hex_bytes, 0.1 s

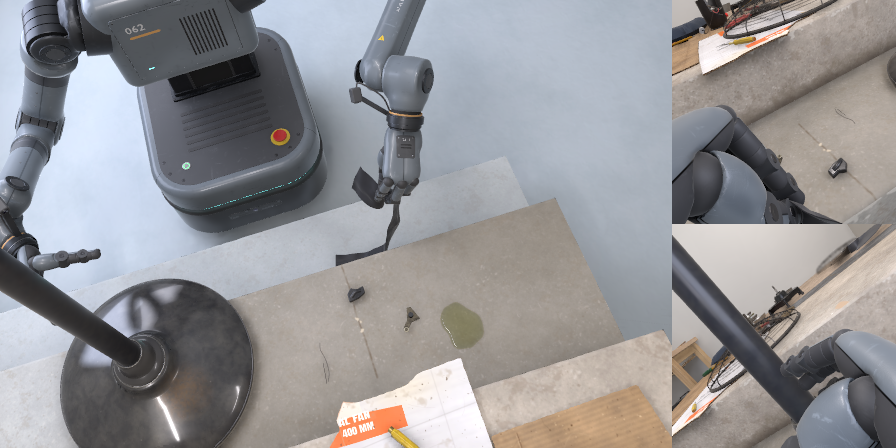R -570 1080 419, 98 18 -8, -7 -9 -99, 96, tips 17 -13 122, 29 106 124, 6 107 125, -18 107 121. L -52 1150 600, -30 94 -17, -13 13 98, 0, tips 16 -39 124, 24 -50 125, 6 -47 124, -14 -43 56. Camera 1302, -11 90 42, 99 12 0

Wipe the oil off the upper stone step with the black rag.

800800800800800800000800800800800800800800800800800800800800800800800800800FFF800800800800800800800800800800800800
